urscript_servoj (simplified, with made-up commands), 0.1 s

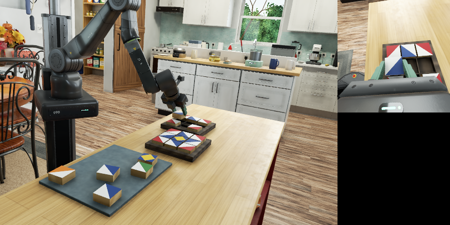R joints -32 57 91 -118 -48 -135, 429 437 73, -30 59 -75, 89 45 0, 49. Torso joints 484. Base. Camera 1415 -279 422, -80 53 -28, 53 84 8
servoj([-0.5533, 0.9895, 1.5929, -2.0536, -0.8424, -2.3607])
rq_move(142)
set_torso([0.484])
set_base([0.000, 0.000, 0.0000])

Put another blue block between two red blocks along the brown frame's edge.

servoj([-0.5544, 0.9945, 1.5919, -2.0498, -0.8400, -2.3649])
rq_move(167)
set_base([0.000, 0.000, -0.0001])
